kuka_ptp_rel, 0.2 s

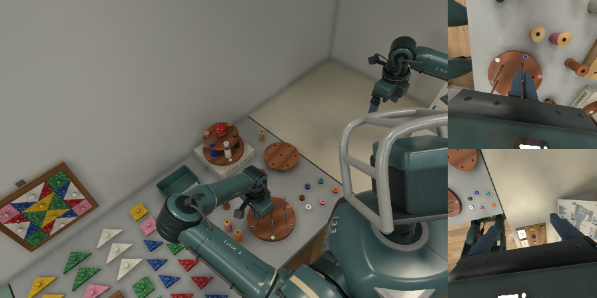R joints 31 103 -11 119 -70 103 -153, 302 -419 304, 0 0 -100, 0 -100 0, 110. L joints 110 17 -126 109 -80 57 -7, 388 55 95, 0 0 -100, 100 0 0, 5. Torso joints 379. Base. Camera -31 387 1089, 55 -33 -77, -63 -77 -12

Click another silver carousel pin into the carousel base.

R: PTP_REL {A1 -0.27, A2 -0.14, A3 0.27, A4 -0.08, A5 -0.08, A6 0.10, A7 0.03}
L: PTP_REL {A1 -1.20, A2 -0.41, A3 -0.68, A4 -0.52, A5 -1.18, A6 -0.81, A7 0.40}
L: GRIP(0.0)
